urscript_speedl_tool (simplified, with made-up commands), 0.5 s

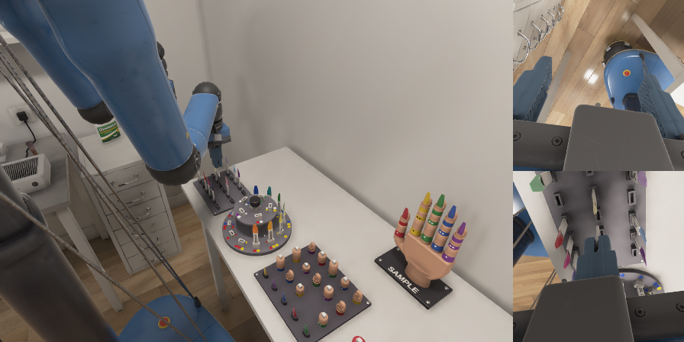R -154 522 791, 0 100 1, 87 0 49, 2. L -370 461 1068, 0 100 0, 76 0 -65, 94. Base. Camera 634, -3 58 81, 100 5 0

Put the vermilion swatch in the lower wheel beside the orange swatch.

right: speedl(in_tool([-0.193, -0.040, -0.070, -0.01, -0.01, -0.39]), a=5)
right: rq_move(255)
left: speedl(in_tool([0.000, 0.000, 0.000, 0.00, 0.00, 0.00]), a=5)
left: rq_move(0)
set_base([0.000, 0.000, 0.000])
